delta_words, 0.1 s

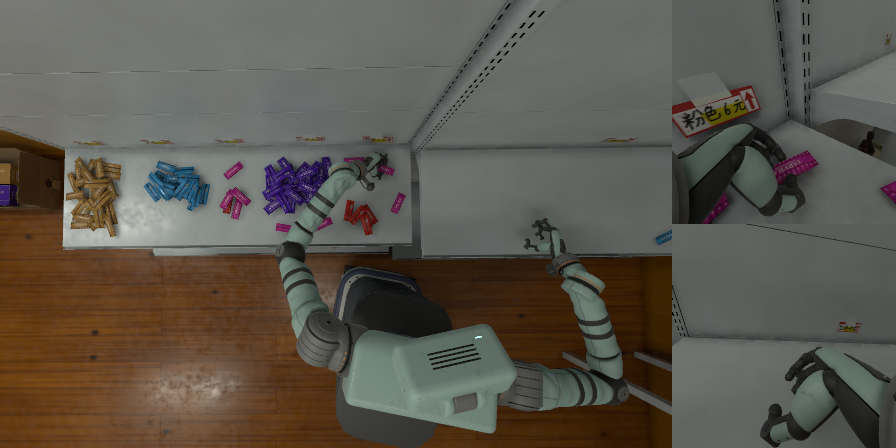R 553 1022 20, -55 79 27, 44 0 90, 22, tips 13 15 91, 14 63 92, 5 37 62. L 149 1168 239, 57 79 -22, -36 0 -93, 12, tips 15 -22 91, 15 -55 92, 5 -37 56. Base. Camera 1174, -1 100 4, 100 1 0

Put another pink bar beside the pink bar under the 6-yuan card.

R right 0 tipaway 0 open 1t500500500i500500500m500500500 L up 14 near 10 cw 3 tipleft 1 close 2t499501499i500504499m500500498 B500500500
